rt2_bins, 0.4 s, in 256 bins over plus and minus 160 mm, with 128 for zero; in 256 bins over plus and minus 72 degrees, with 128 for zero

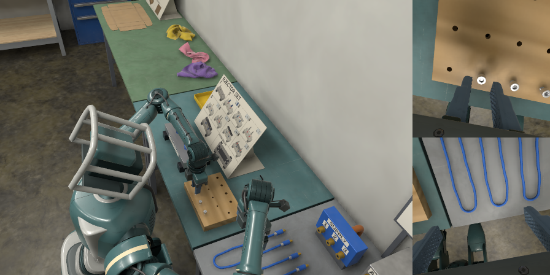R 384 -252 247, 0 0 -100, 0 -100 0, 110. L 353 93 78, 0 1 -100, -2 -100 -1, 26. Base. Camera 15 -673 1140, 32 66 -68, 92 -39 5

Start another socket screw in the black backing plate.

0 128 128 128 128 128 128 0 128 128 121 128 128 128 196 128 128 128
